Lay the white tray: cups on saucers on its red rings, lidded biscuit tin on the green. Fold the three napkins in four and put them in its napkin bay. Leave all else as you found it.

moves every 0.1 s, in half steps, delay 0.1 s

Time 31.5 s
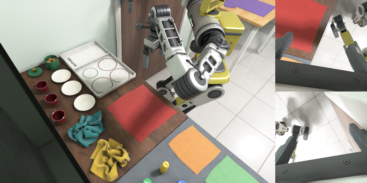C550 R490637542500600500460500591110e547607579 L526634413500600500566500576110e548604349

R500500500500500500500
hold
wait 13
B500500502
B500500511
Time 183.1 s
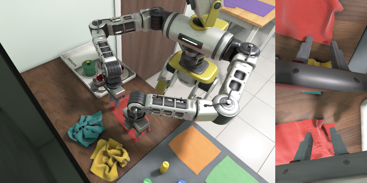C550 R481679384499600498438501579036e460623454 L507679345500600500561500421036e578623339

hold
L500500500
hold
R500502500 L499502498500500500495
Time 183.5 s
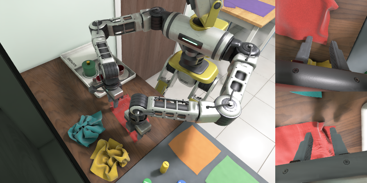C550 R480679383500600499439501579036e460624453 L508679343500600500561500421036e580623338

R499510498 L497512500
R498520497 L494522499500500500493
R496524495 L492526499
R496522495 L492524499
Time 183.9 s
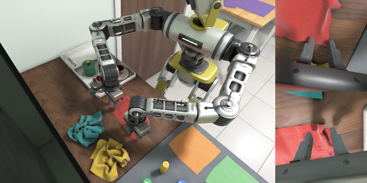C550 R480682383500600499438501579036e460625453 L507682343500600500561500421027e579624339

R499516498 L496518501
R500510500 L499512498
R500508500 L499508498
R500506500 L500508500
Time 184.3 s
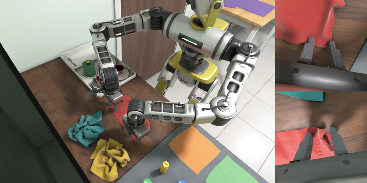C550 R480685382500600499439501579036e461626452 L506686343500600500561500421027e578626340

hold
hold
R498502501500500500488 L500504500500500500490
hold
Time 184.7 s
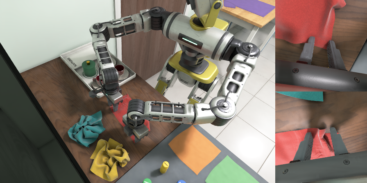C550 R480686382500600499439501579035e461627452 L506686343500600500561500421027e578627340

R500500500
hold
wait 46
R499500498502500499490 L500504500500500500491
R499500498502500499490
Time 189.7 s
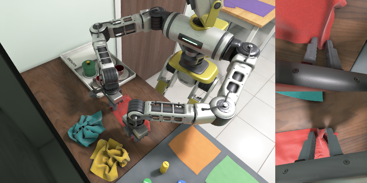C550 R480686382500600499439501579024e461627453 L506686343500600500561500421017e578627340

R500500500500500500495
L503504500500500500503
hold
hold
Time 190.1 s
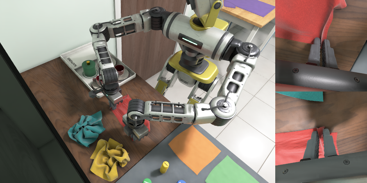C550 R480686382500600500438501579011e461627452 L506686343500600500561500421007e578627340

hold
R500500500500500500495 L500504500502498499495
R500500500500500500495 L500504500502498499495
L502504499499500498500
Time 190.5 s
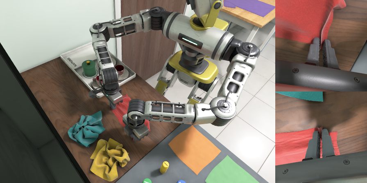C550 R480686382500600499438501579006e461627452 L506686343500600500562500421002e578627340

hold
hold
R498502501501500502490
hold
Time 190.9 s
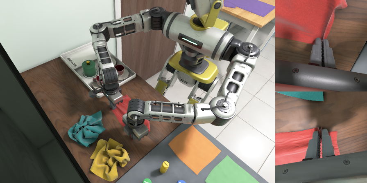C550 R480686382500600499439501579006e461627452 L506686343500600500562500421002e578627340

hold
hold
L502504496
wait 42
R500494503 L505494496
R499486506 L506484498
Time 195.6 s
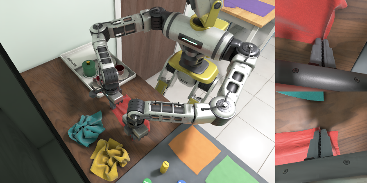C550 R480686382500600499438501579002e461627452 L506686343500600500561500421002e578627340

R499480506 L506478498
R499478506 L506476498
R499480506 L506476495
R499482506 L506478495
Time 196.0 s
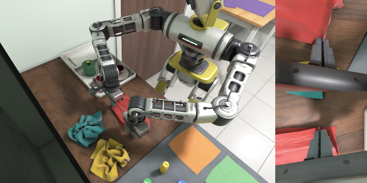C550 R480681383500600499438501579002e461625453 L507682344500600500561500421002e579625339

R499488506 L506486495
hold
hold
hold
R509474508501492502500 L516472511499492498500e511484491
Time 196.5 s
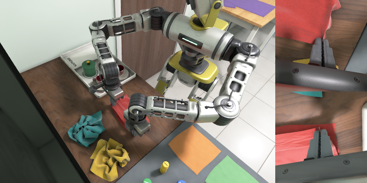C550 R481679383500600499438501579002e460624453 L507679344500600501561501421002e579624339

R520446513501486502500 L529446528499486498500e521470484
R520434513501488502500 L534434532498488501500
R516436511 L529436528
R510436507e497466502 L523436520
